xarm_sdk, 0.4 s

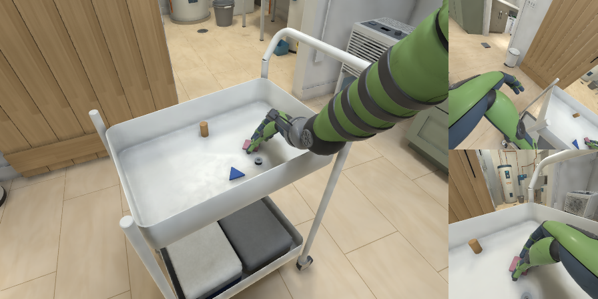R 829 -118 700, 42 45 -79, 80 -60 8, 17, tips 16 16 147, 15 60 143, 6 36 76. L 520 297 921, 53 -58 -61, -63 -76 18, 118, tips 15 27 141, 23 -110 144, 6 -110 144. Camera 368 115 1171, 69 -22 -69, -35 -93 -5
right.set_servo_cartesian([829.2, -118.4, 700.3, 174.2, -37.8, 56.6])
right.set_gripper_position(122)
right.move_thumb(16.0, 15.9, 147.0)
right.move_index(15.3, 60.1, 143.3)
right.move_middle(6.2, 35.5, 75.6)
left.set_servo_cartesian([520.4, 296.7, 920.6, 163.7, -50.5, -26.8])
left.set_gripper_position(850)
left.move_thumb(15.1, 27.5, 140.9)
left.move_index(23.2, -110.2, 143.8)
left.move_middle(6.1, -110.3, 143.7)

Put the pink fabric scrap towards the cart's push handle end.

right.set_servo_cartesian([831.4, -123.3, 719.2, 174.4, -37.7, 56.5])
right.set_gripper_position(8)
right.move_thumb(15.3, 25.7, 148.0)
right.move_index(16.4, 49.9, 140.3)
right.move_middle(6.6, 35.8, 70.8)
left.set_servo_cartesian([520.5, 296.7, 920.5, 163.8, -50.5, -26.8])
